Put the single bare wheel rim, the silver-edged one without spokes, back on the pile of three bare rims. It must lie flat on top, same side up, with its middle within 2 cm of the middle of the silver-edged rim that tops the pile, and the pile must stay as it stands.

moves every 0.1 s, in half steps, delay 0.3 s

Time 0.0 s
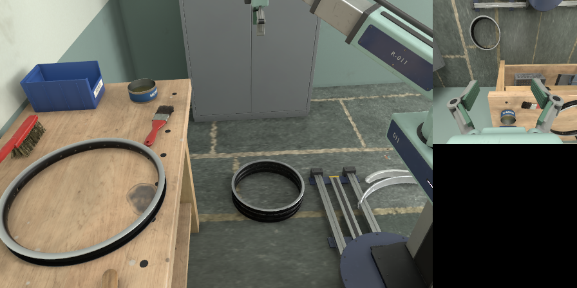C539 R531605531500600500501500400096e548557515

hold
R495500494
R486502482
R469506465500502500500
R450510448500504500500
R433512429500510500500
R420514413500514500500
R413514403500522500500
R410516400500526500500
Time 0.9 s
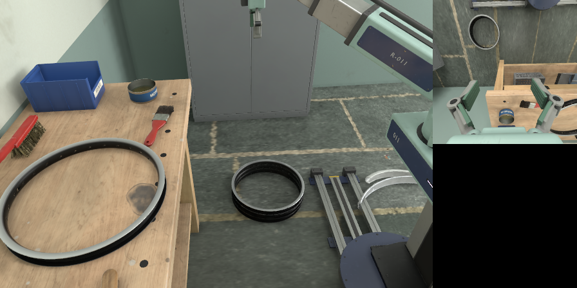C539 R527605527500600500500500400096e544558512

R407516399498530501500
R407516399498532501500
R407516399498532501500
R409516398500532500500
R409516398501532502500
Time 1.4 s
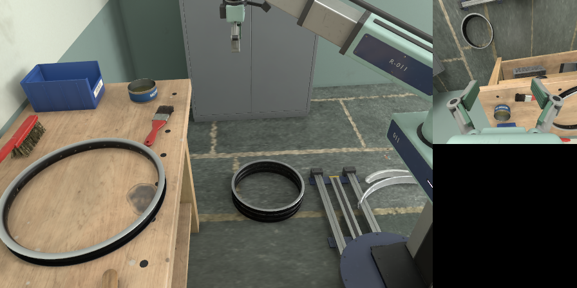C539 R509608508501600500485501401096e529560495

R409518398501534502492
R410520400498534501500
R408522401498532501477
R408524401498532501500
R410528400498532501480
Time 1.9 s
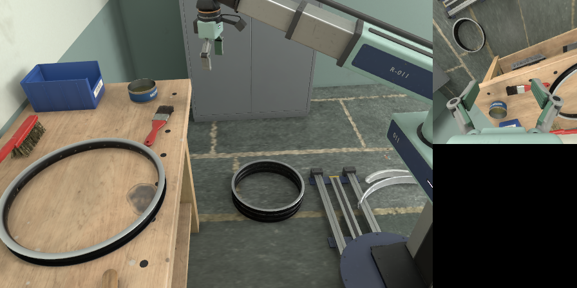C539 R490612486500600501463501407096e512563477

R410532402500532500500
R410536402500532500484
R411542404501532502500
R414550405499530503500
R417556408498526501500
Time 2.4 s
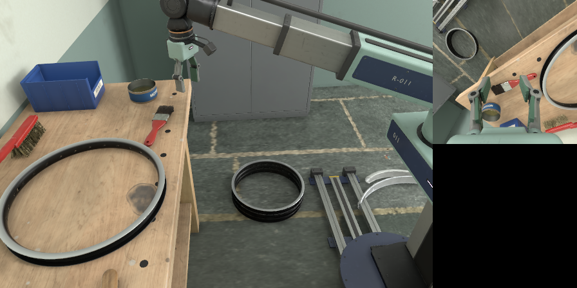C539 R471617466501600500442500418058e494567460

R419564411498520501500
R427568419500514500500
R435572428
R449564444500504500500
R462552460
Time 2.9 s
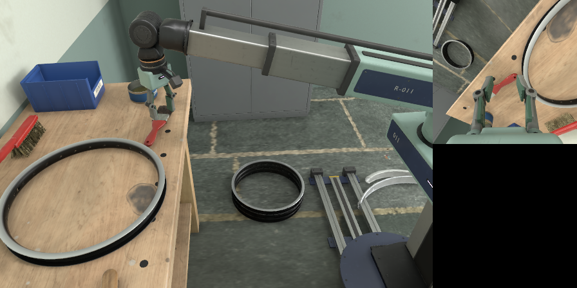C539 R453628447500600500427500432046e477576444

R479532477
hold
hold
hold
R500502500
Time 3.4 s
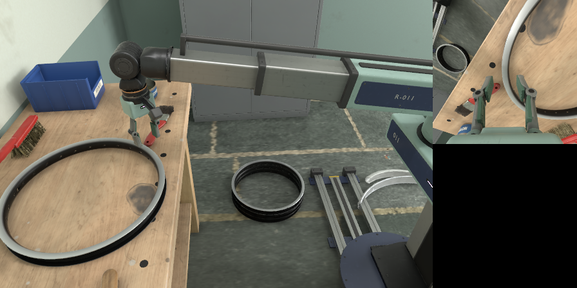C539 R443640435501600500424501435046e467587434

R500512500
R500526500
R500544500
R498560501
R498564501
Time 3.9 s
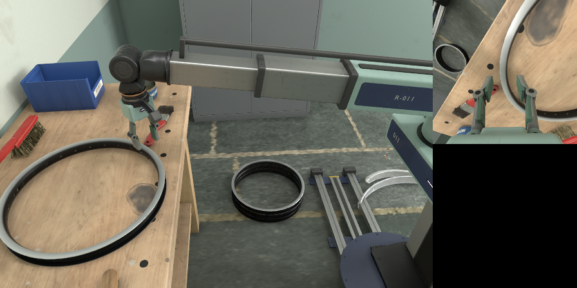C539 R442641435500600500424500435046e467588433

R500562500
R500550500
R500540500
R500528500
R500520500
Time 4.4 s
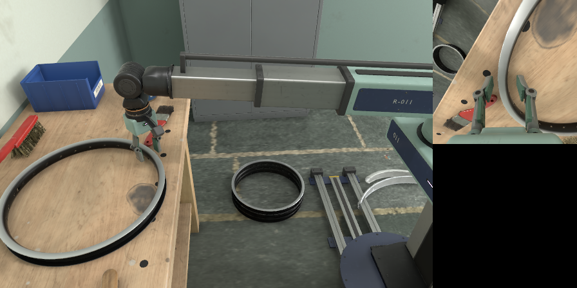C539 R442653435501600500424501435046e467597433

R500514500
hold
hold
R500506500500500500490
R500504500500500500490
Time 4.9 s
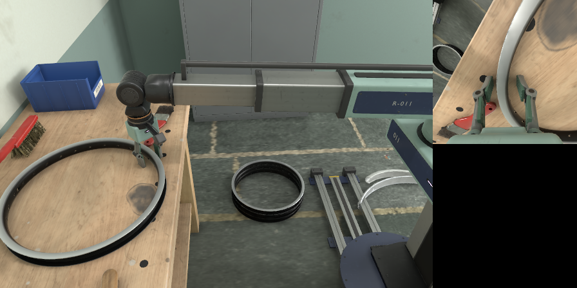C539 R442658435500600500424500435046e467602433

R500504500500500500490
R500506500500500500490
R500506500500500500490
R500506500500500500490
R499508498500500500472
hold
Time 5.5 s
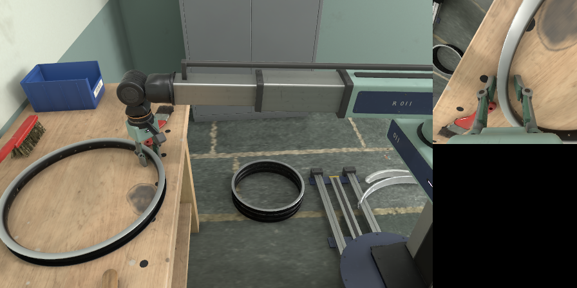C539 R442657435500600500424500435036e467602433

hold
R497508499
hold
hold
R497498499
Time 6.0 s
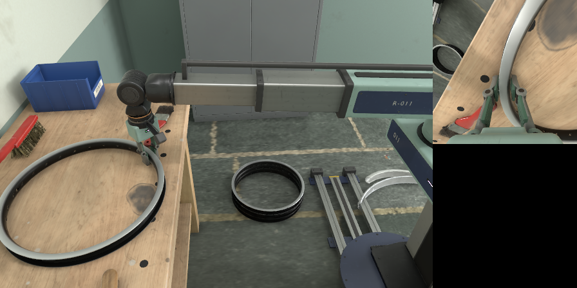C539 R443657435500600500424500435020e467602433

R497488499
R497474499
R500460500
R500452500
R500446500495500504500
R500446500
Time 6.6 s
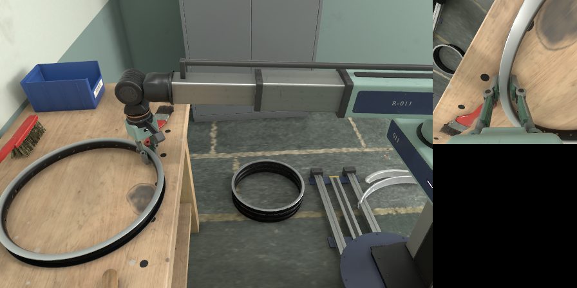C539 R442655435501600501424502435019e467601433

R500450500
R500460500
R500472500
R500484500
hold
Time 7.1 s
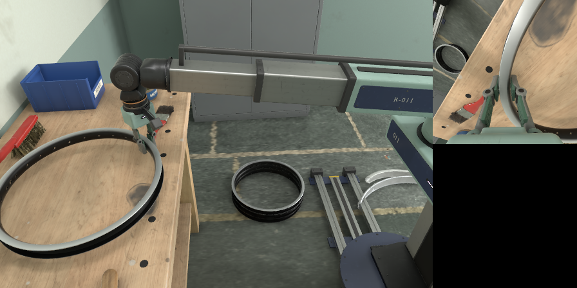C539 R442645435501600501424502435019e466592433

hold
R502496499496500506500
hold
hold
hold
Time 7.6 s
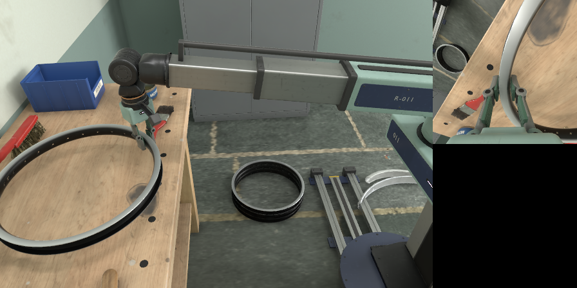C539 R442643435501600501424502435019e466589433

R508494512
R520490526
R540484550
R558478571
R576474591
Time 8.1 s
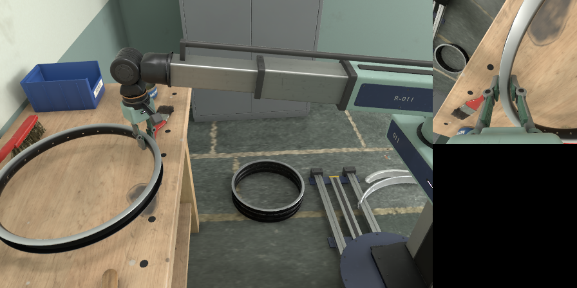C539 R443643436500600501424501434019e467589434

R589474601495502504500
R597476606
R601480604
R603484603
R606488601
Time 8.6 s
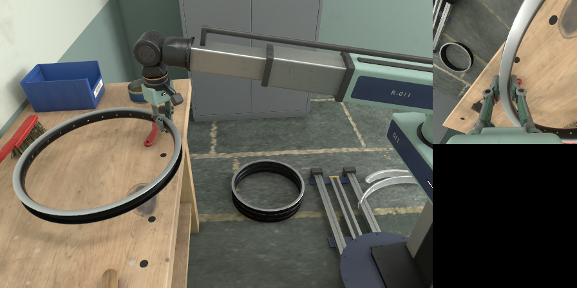C539 R457638452500600500424500435019e479586447

R609492598499502503500
R613496596
R614498594
R614500594497504503500
R613500592
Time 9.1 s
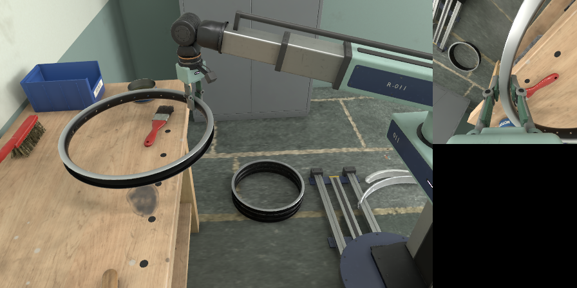C539 R478636473500600499424499435019e500584465

R615498591497504503500
R615498591
R617498590499504503500
R617498590
R617498590499506503500
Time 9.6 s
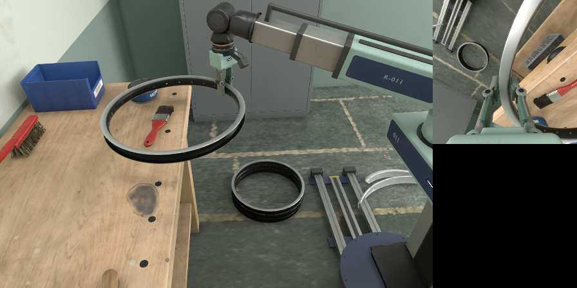C539 R502636492499600499423499436019e522584481

R617498590
R616498588497506503500
R616498588497506503500
R616498588
R617498590499506503500
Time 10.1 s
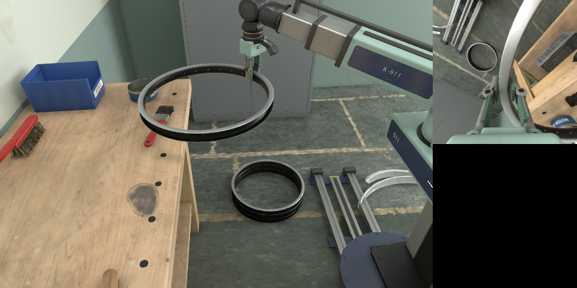C539 R526636511499600499422499438019e544585496

R616498588499506503500
R617502590498506501500
R616508588498506501500
R612522590498506501500
R606536591499506503500
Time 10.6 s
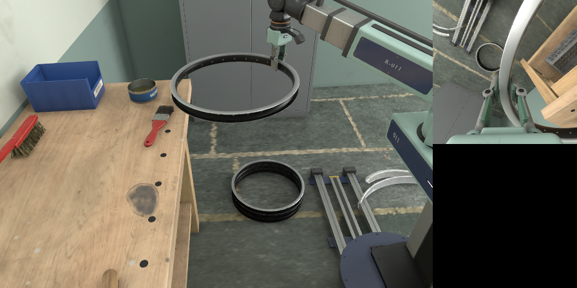C539 R550636530499600499419498441019e565585511

R597556590499506503500
R587572588499506503500
R579586585497506503500
R571596580497506503500
R563606577497506503500
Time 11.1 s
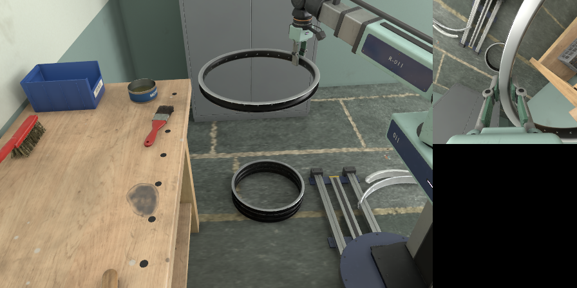C539 R573643548499600499417499444019e584590526

R554612572497506503500
R548616568497506503500
R545620566498506505500
R541624563
R535626559498506505500
